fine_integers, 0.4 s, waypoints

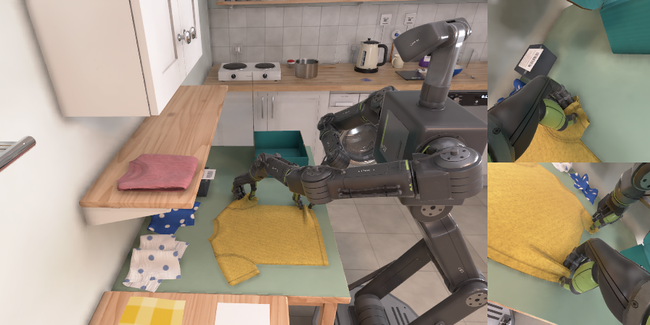R 314 -139 836, 0 -1 -100, 100 -2 0, 20, tips 15 26 125, 21 62 126, 4 59 126, -13 60 122, -28 63 109. L 541 -203 836, 1 1 -100, -82 57 0, 18, tips 15 -28 125, 21 -63 125, 4 -61 125, -13 -62 122, -27 -62 109. Base. Camera 489 863 1625, 5 -86 -51, -100 -4 -3
31424,-13902,83630,22414,21875,-81,1964,1466,2583,12474,2083,6219,12570,418,5875,12605,-1260,5957,12198,-2794,6308,10923,54052,-20313,83590,-14516,27756,65,1836,1465,-2839,12459,2071,-6259,12541,378,-6089,12518,-1292,-6163,12179,-2745,-6203,10899,0,0,0

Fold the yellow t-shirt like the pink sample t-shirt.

31880,-14013,83384,22397,21854,-103,43,1502,3590,12431,2086,5226,12522,416,4848,12558,-1263,4971,12156,-2706,5482,10926,54055,-20247,83201,-14628,27763,173,273,1503,-3692,12464,2068,-5458,12545,378,-5270,12520,-1295,-5161,12187,-2749,-5378,10902,19,-9,-2
